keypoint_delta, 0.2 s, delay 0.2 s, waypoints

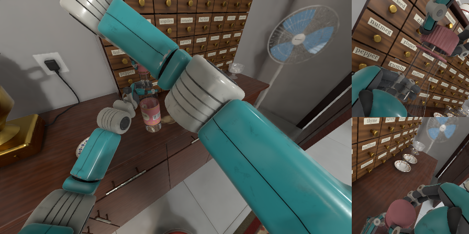R -93 119 341, -26 88 40, 84 0 54, 26, tips 10 13 82, 16 50 83, 5 49 82, -6 27 39, -14 27 35. L -81 187 358, 82 0 57, 56 18 -81, 31, tips 10 1 83, 13 -41 82, 3 -40 83, -8 -46 80, -18 -65 70. Camera 379, 0 68 73, 100 0 0

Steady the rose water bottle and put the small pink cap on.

R488505497527502513506502491t500508498i500496499m500496499r500499501l500500500 L500502501493497510510503486t496488501i500508498m500504498r500503499l500500500
